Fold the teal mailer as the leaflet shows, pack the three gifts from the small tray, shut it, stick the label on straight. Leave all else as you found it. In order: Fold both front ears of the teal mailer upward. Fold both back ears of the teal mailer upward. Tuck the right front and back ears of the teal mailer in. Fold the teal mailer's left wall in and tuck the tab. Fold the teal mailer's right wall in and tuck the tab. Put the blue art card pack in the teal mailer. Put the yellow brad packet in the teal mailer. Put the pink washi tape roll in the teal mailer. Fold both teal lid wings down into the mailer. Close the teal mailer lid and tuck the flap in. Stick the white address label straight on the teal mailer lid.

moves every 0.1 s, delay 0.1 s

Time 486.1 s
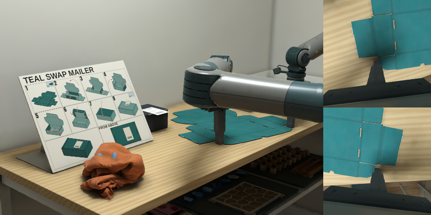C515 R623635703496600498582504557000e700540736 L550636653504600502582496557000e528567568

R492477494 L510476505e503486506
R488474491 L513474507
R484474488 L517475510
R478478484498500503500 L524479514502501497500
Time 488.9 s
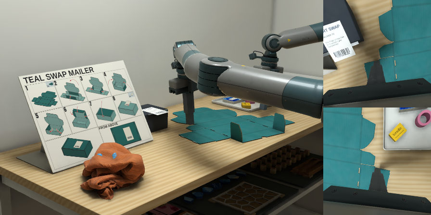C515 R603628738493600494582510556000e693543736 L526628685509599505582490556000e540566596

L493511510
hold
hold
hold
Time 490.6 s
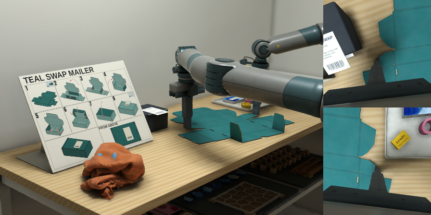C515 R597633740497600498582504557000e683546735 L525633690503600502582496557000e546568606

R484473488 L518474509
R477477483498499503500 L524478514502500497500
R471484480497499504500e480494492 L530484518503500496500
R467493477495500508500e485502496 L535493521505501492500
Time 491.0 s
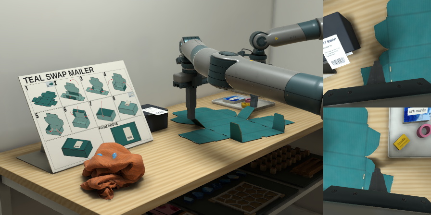C515 R593624737496600497582505557000e680543733 L529624693504600503582495557000e548563608

R465501475492500512500 L537502523508501487500
R464513475490500515500 L538514523510501483500
R466524476488499517500 L537524522511501481500
R469533478490499515500 L533534520509501484500
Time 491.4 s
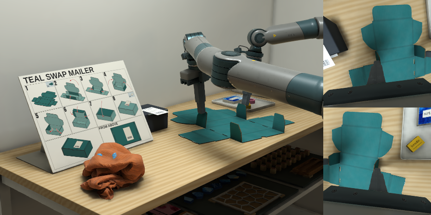C515 R583623730484598489581519556000e678543733 L540623700516598512581481556000e550564610

R473527481492500512500 L528527516508500489500
R483520485 L520520509505500494500
R492512491
R502490500e503497500 L502495497
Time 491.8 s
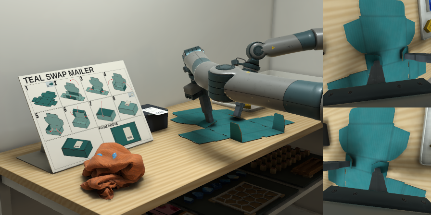C515 R575632725473594481578533554000e678552735 L548632706527594519578467554000e549573610

R513467506500500501500e513485500 L500479491
R524449509 L509473478
R531444505500502500525 L522477468500500500525
R533458492497517498500 L530489468497500504500e482491475
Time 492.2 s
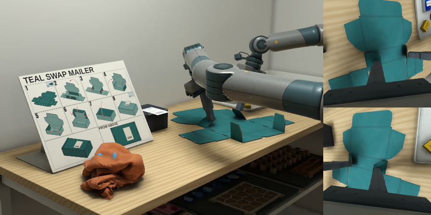C515 R579623727472594481577534553000e681549735 L549628703528594520577466553000e547572607

R531476477495533495538 L530499475495500507537e492489488
R530491467493547493500 L529506483492500511500
R530497462492553492525e519468491 L528509487491500512525
R529499460491555492500e514466489 L528510488491500513500
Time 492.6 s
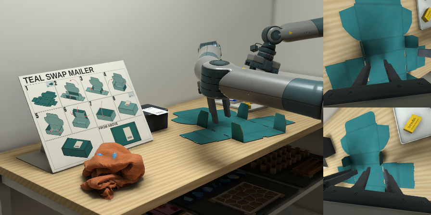C515 R589615721470595486592532523066e692541735 L558627696520597515580475555064e542569600

R529499459491556493525e508465486 L527510488491500513525
R528500459491556493500e502464484 L528510488491500513500
R529500459491556492526e498464482 L526510489492500513500
R529500459490557492500e494464481 L519511491494500509500
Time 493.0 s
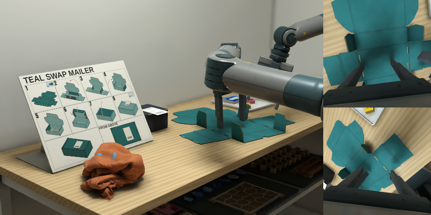C515 R598615709472596495590524464115e696530731 L567631693506600505582492557099e546565605

R528501462491554493500 L511514494
R520511471493540494500e489487492 L505514497
R512522483e489510504 L502514498
R505531493e489529514 L501513498
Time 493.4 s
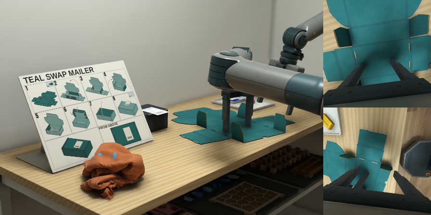C515 R606617698478598500560514421126e695519726 L571635691500600500582500557099e549564609

R502533498e491536518 L501512499
R500525499500501500500e494529514
hold
hold
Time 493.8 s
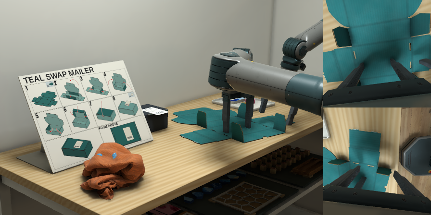C515 R607626697479598500557512418126e692527730 L571635691500600500582500557099e549565609

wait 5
R499500500
L501512499
hold
hold
R498499503 L501517499
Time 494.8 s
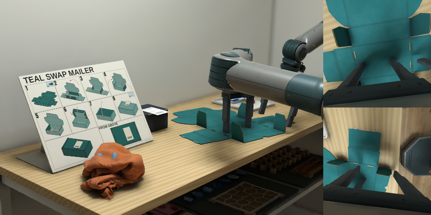C515 R606627697479598500557512418126e692529730 L571635691500600500582500557099e549565609

R497498506500499500500 L501521499
R496493509 L501522499
R494487511
R491482514
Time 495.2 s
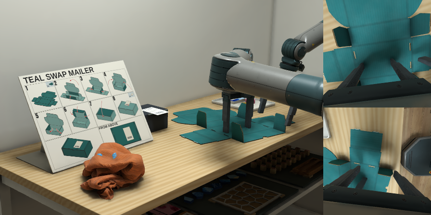C515 R606626699479598500557512419126e692530731 L571635691500600501582500557099e549565609

R489480516
R485480521
R482483526
R479488531e493500499
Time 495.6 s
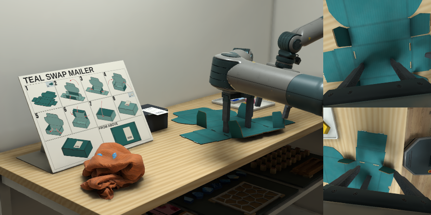C515 R603620703480598499557511419127e693529730 L571635691499600501582500557099e549565609

R478494533e490502500
R478502534e488505501
R479508532
R483511525
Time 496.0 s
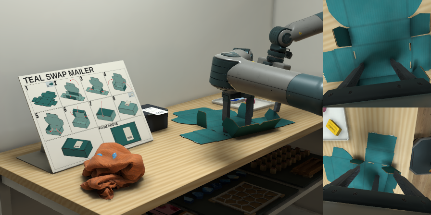C515 R597617712480598498558510419127e691530731 L571635691499600501582500557099e549565609

R487510519
R490501516
R490491517
R488488519499500499500
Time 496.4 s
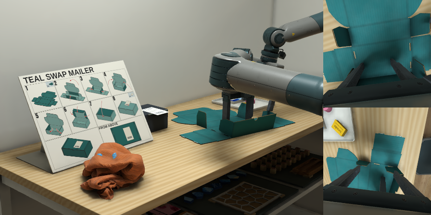C515 R593618717480598498557510419127e688532731 L571635691500600501582500557099e549565609

R487490520494500496500
R487499518490500493500
R488505516488500492500
R491511512488500492500
